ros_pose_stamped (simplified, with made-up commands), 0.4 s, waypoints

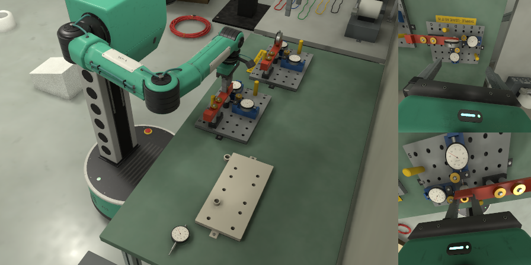R 487 63 119, -2 0 -100, 9 -100 0, 29. L 551 502 272, 0 0 -100, 0 100 0, 110. Base. Camera 1019 -975 1028, -38 60 -71, 85 53 0
right_pose: {position: {x: 0.4873, y: 0.0626, z: 0.1195}, orientation: {x: 0.999, y: 0.045, z: -0.010, w: 0.001}}
right_gripper: {position: 0.0290}
left_pose: {position: {x: 0.5512, y: 0.5021, z: 0.2725}, orientation: {x: 0.000, y: -1.000, z: 0.000, w: 0.001}}
left_gripper: {position: 0.1100}
base: {forward: 0.0000, left: 0.0000, turn_left: 0.000}

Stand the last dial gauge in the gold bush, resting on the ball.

right_pose: {position: {x: 0.4941, y: 0.0393, z: 0.1613}, orientation: {x: 1.000, y: 0.011, z: -0.011, w: 0.017}}
right_gripper: {position: 0.0690}
left_pose: {position: {x: 0.5513, y: 0.5020, z: 0.2725}, orientation: {x: 0.000, y: -1.000, z: 0.000, w: 0.001}}
base: {forward: 0.0002, left: 0.0001, turn_left: 0.000}
